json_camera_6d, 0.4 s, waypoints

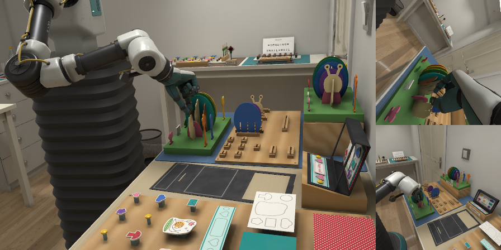R 6 -52 1028, 47 85 26, 35 -44 82, 1, tips 21 34 125, 21 59 125, 6 40 64, -10 38 59, -21 37 54. Base. Camera 383, -9 -95 -31
{"arm": {"position": [0.006, -0.052, 1.028], "rotation": [-0.810, 0.294, 0.508, 0.355, -0.444, 0.823], "gripper": 0.001, "thumb": [0.021, 0.034, 0.125], "index": [0.021, 0.059, 0.125], "middle": [0.006, 0.040, 0.064], "ring": [-0.010, 0.038, 0.059], "little": [-0.021, 0.037, 0.054]}, "base": [0.000, 0.000, 0.000]}

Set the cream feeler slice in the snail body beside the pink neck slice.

{"arm": {"position": [0.011, -0.089, 1.025], "rotation": [-0.807, 0.300, 0.508, 0.350, -0.451, 0.821], "gripper": 0.013, "thumb": [0.015, 0.033, 0.124], "index": [0.023, 0.060, 0.125], "middle": [0.006, 0.063, 0.125], "ring": [-0.010, 0.040, 0.066], "little": [-0.021, 0.039, 0.059]}, "base": [0.000, 0.000, 0.000]}
